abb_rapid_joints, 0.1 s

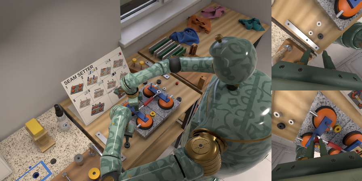R joints 69 6 -73 81 120 -136 90, 436 -13 137, -17 -10 -98, 51 -86 0, 17. L joints 73 47 -81 117 109 -110 30, 403 191 143, -1 0 -100, -96 -27 1, 40. Torso joints 366. Base. Camera 114 613 1123, 30 -57 -77, -87 -49 2
T_ROB_R: MoveAbsJ [69.1,6.4,-72.8,80.7,119.8,-136.4,90.4], vmax, fine, tool0;
T_ROB_R: g_MoveTo 16.6;
T_ROB_L: MoveAbsJ [72.9,46.8,-80.8,116.6,108.9,-110.0,29.7], vmax, fine, tool0;
T_ROB_L: g_MoveTo 39.7;
Set_torso [366.2];
Set_base [0.0,0.0,0.0];

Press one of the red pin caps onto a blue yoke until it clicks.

T_ROB_R: MoveAbsJ [68.7,6.3,-72.7,80.4,119.0,-136.1,89.9], vmax, fine, tool0;
T_ROB_R: g_MoveTo 8.8;
